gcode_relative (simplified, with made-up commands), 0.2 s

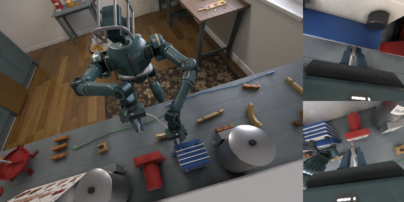R 603 -30 292, 43 0 -90, -1 -100 0, 19. L 660 140 61, 42 0 -91, 0 -100 0, 19. Base. Camera 885 77 880, -58 -2 -82, 23 96 -19

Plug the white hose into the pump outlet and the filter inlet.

T1 G91 G1 X0.0 Y0.0 Z0.0 A0.0 B0.0 C0.0 S0.1
T2 G91 G1 X0.0 Y0.0 Z-0.5 A0.0 B0.1 C0.0 S29.2
